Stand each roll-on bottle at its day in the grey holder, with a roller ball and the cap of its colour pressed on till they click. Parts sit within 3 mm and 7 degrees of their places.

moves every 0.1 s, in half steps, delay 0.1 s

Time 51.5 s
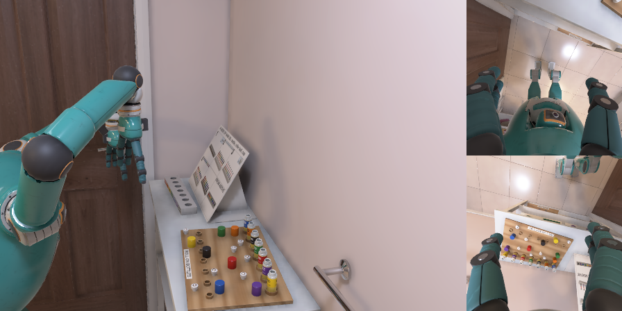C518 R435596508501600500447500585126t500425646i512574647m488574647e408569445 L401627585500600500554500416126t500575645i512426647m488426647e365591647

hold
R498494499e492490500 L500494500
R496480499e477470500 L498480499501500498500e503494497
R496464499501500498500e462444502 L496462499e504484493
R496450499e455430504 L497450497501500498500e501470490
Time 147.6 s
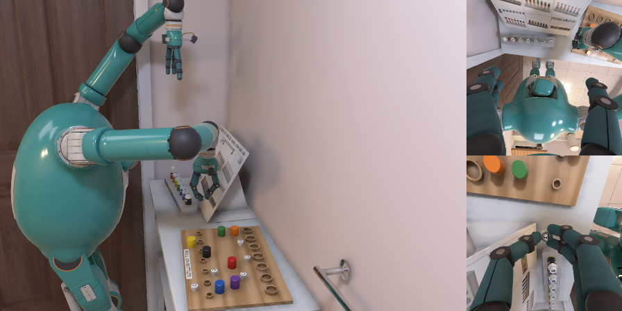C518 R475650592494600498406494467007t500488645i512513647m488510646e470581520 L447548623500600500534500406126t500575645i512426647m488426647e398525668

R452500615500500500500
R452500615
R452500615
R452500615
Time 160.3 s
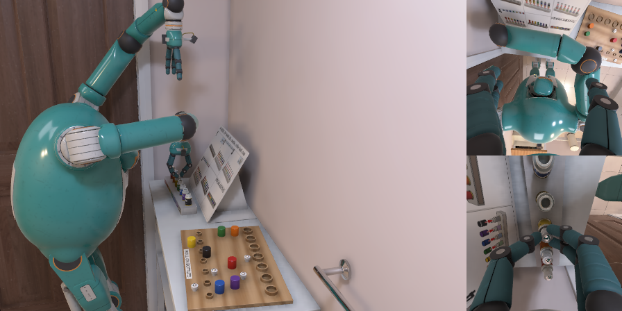C518 R446659663494600498406493467007t500489644i512512645m488513646e458590591 L447548623500600500534500406126t500575645i512426647m488426647e398525668

Rt500512495i500493498m500489496
R500506500t500504499i500497499m500496499
R500502500t500499500i500501500m500501500
R500502500t500498500i500502500m500502500
R500500500t500497500i500503500m500503500
R500498500t500496500i500504500m500504500
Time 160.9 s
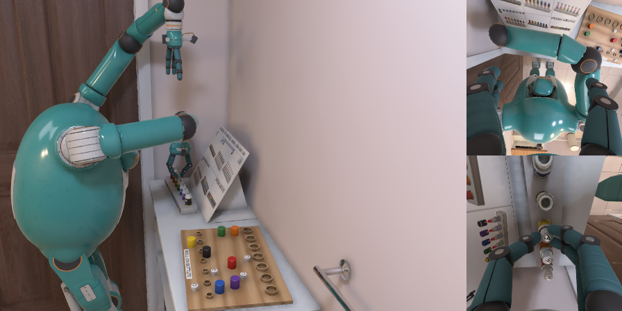C518 R446659663494600498406493467010t500487644i512513645m488516646e458590591 L447548623500600500534500406126t500575645i512426647m488426647e398525668

R500494498t500493501i500507501m500505501
R503482494t500494501i500506501
R506470485m500502500
R519470454t500498500
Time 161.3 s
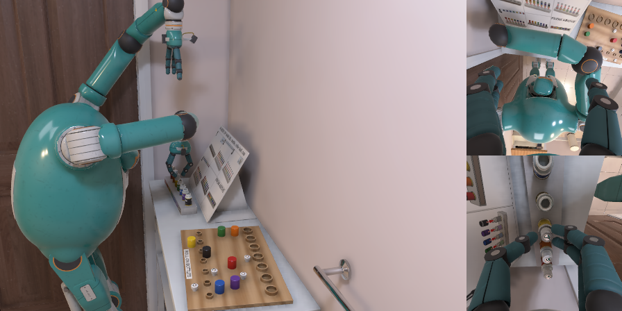C518 R446658662494600498406494467022t500480645i512519646m488520647e458589591 L447548623500600500534500406126t500575645i512426647m488426647e398525668

R533480419
R545490392t500499500
R550496383
R550500381
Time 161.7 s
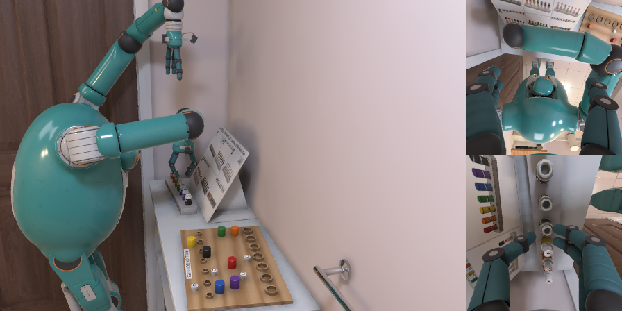C518 R454653644494600499406494467025t500478645i512521646m488521646e469584569 L447548623500600500534500406126t500575645i512426647m488426647e398525668

R548502381
R548502381
R550500381
R550500381e495488383
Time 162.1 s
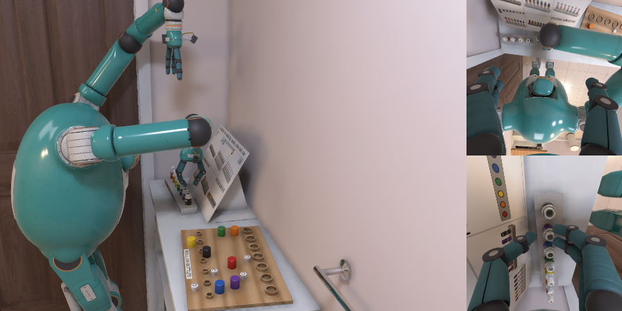C518 R465653618494600499406494467026t500478645i512521646m488521646e473583542 L447548623500600500534500406126t500575645i512426647m488426647e398525668

R550500381e487488386
R548500383e479490387
R548502383
R550500383
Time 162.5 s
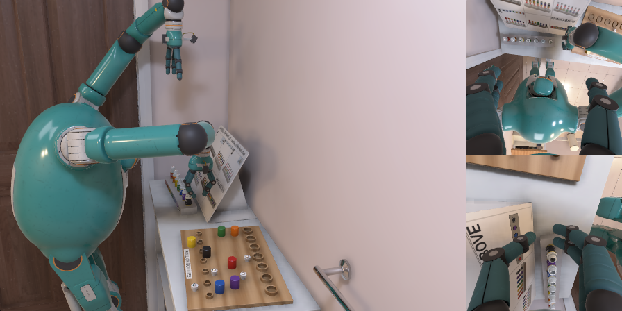C518 R474653595494600498406494467026t500478645i512521646m488521646e471581524 L447548623500600500534500406126t500575645i512426647m488426647e398525668

R550500383
R550500383
R550500383
R552500383500500500500
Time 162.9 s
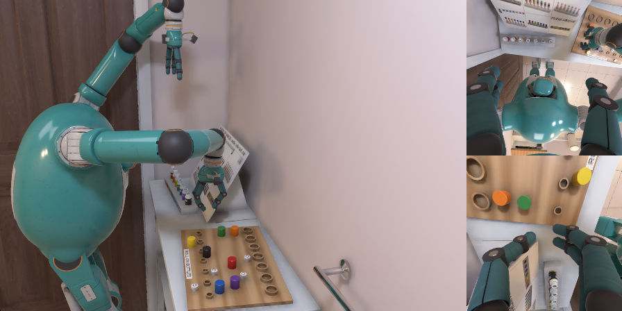C518 R486653566494600498406494467026t500478645i512521646m488521646e459580498 L447548623500600500534500406126t500575645i512426647m488426647e398525668

R552500383e453488440
R550502381e455488451
R550502381
R550502381
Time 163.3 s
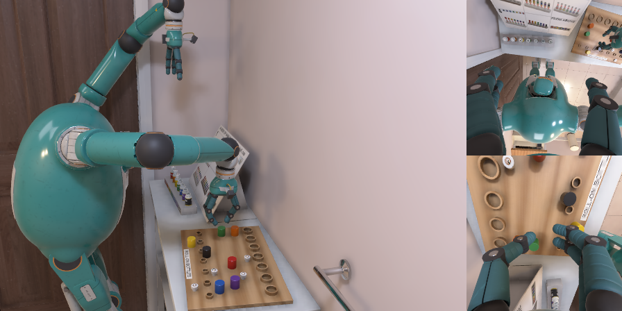C518 R495653543494600498406494467026t500478645i512521646m488521646e452578489 L447548623500600500534500406126t500575645i512426647m488426647e398525668

R550504383
R551510385
R549518389
R539534408
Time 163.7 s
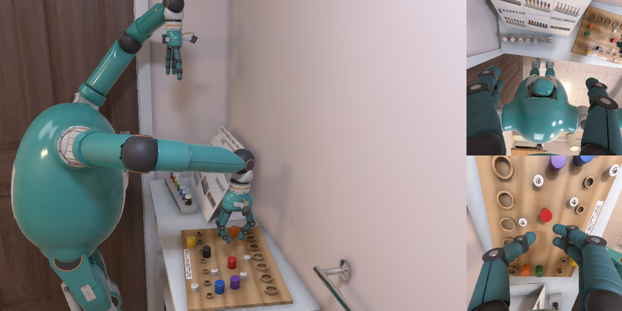C518 R505654518493600498406493467026t500478645i512521646m488521646e446579483 L447548623500600500534500406126t500575645i512426647m488426647e398525668

R528544433
R516542464
R506530485
R502516496500500498500
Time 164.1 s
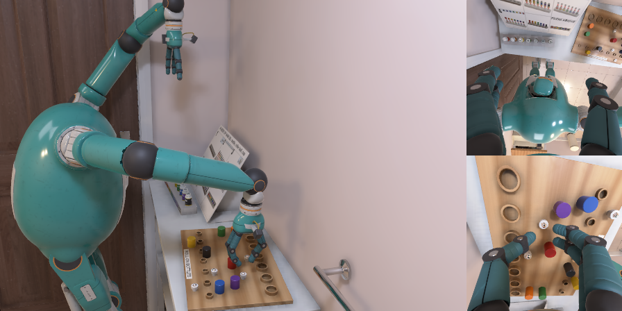C518 R511662502493600498406493467026t500478645i512521646m488521646e447583483 L447548623500600500534500406126t500575645i512426647m488426647e398525668

hold
R500500502
hold
R500500502500504500500
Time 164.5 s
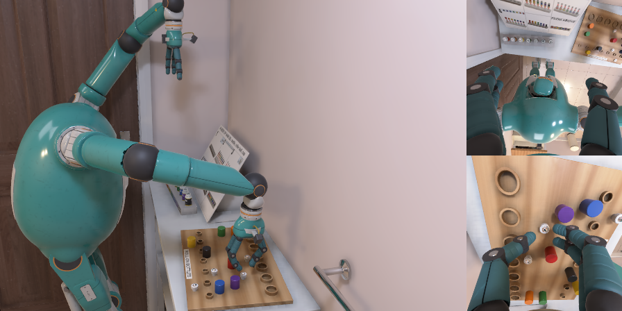C518 R512664502494600498406494467026t500478645i512521646m488521646e447583483 L447548623500600500534500406126t500575645i512426647m488426647e398525668

R500500500500524500500e502494502
R500502500500546500500
R500502500500556500500
R500502500500554502500
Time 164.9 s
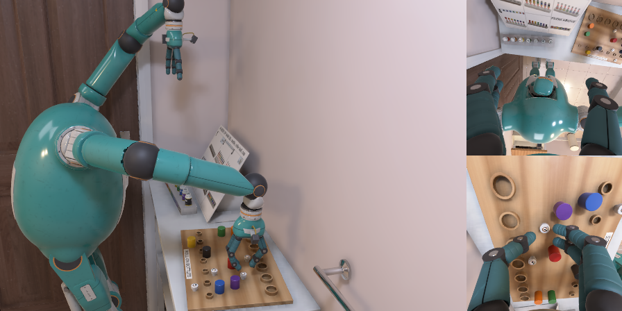C518 R512664502494600499402494484026t500478645i512521646m488521646e447583483 L447548623500600500534500406126t500575645i512426647m488426647e398525668

R500502500500534500500
R500506502500512500500
R498512500
R498522500
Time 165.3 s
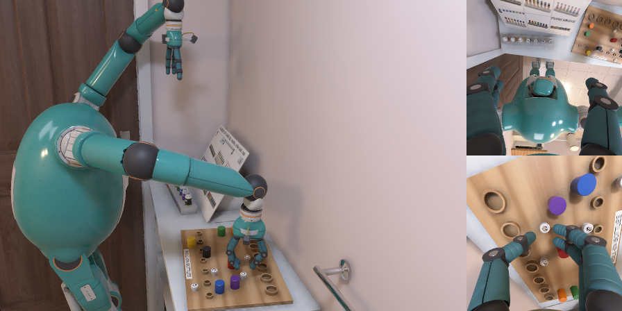C518 R512664502494600501401494510026t500478645i512521646m488521646e447583483 L447548623500600500534500406126t500575645i512426647m488426647e398525668

R500528500500500500500
R500530500t500503500i500497500m500497500
R500524500t500504499i500498500
R500518500t500502500
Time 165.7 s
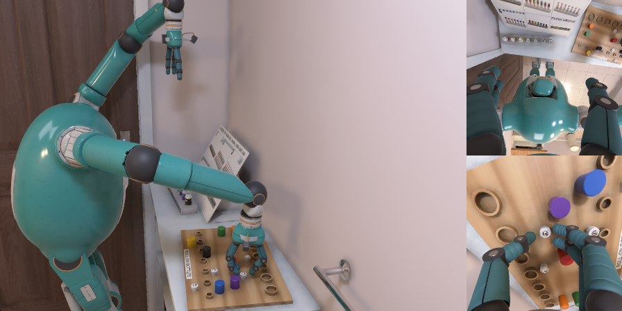C518 R512670502494600501401494510023t500480645i512520646m488520646e448586484 L447548623500600500534500406126t500575645i512426647m488426647e398525668

Rt500504500i500496500m500496500
hold
R500500500t500504500i500496500m500496500
Rt500504500i500496500m500496500
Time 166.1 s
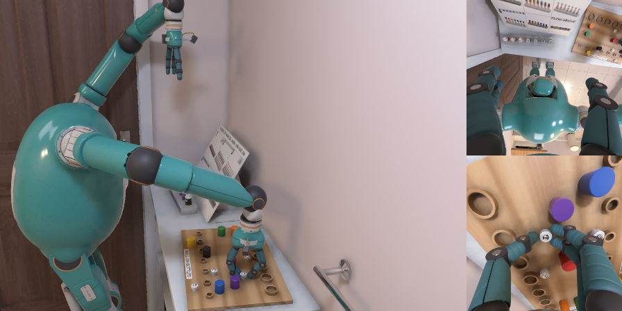C518 R512672502494600501401494510015t500484645i512516646m488516646e449586484 L447548623500600500534500406126t500575645i512426647m488426647e398525668

Rt500504500i500496500m500496500
Rt500499500i500501500m500496500
Rt500504498i500497499m500498499
Rt500511495i500492497m500493497
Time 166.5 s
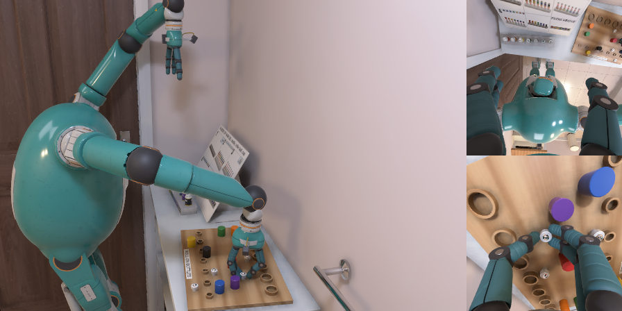C518 R512672502494600501401494510012t500485646i512515647m488513647e449586484 L447548623500600500534500406126t500575645i512426647m488426647e398525668

Rt500517492i500487495m500489495
Rt500512495i500491496m500491496
R500496500t500512495i500491496m500490496
R500478500
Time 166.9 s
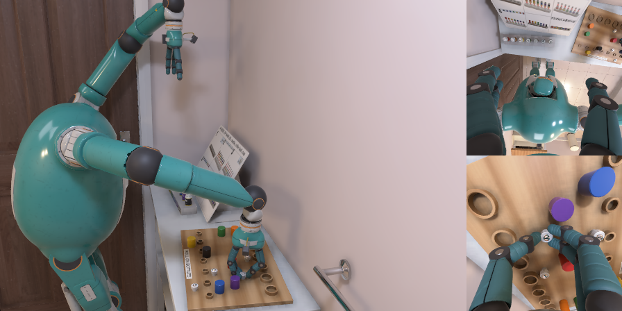C518 R512672502494600501401494510008t500488644i512513646m488512646e449586484 L447548623500600500534500406126t500575645i512426647m488426647e398525668

R500454504i500491497
R492424519500498500500t500513495i500490497m500490496
R481406542498496500500m500489496
R467418575498492500500t500514494i500489496m500488495
